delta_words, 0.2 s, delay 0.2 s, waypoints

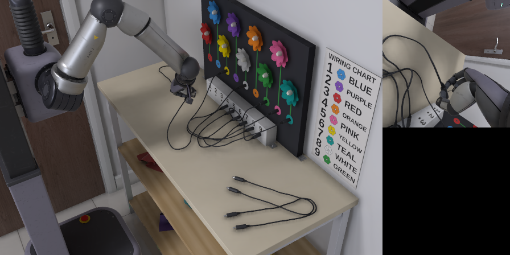R -59 875 1291, 44 80 40, -86 24 45, 2, tips 15 28 91, 15 47 92, 6 38 53, -8 36 47. Base. Camera 1013, -3 62 79, 100 6 0

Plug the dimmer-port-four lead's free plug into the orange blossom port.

R right 83 down 13 near 42 tipnear 4 cw 25 tipright 5 close 1t501511494i502489494m500500500r500500500 B500500500
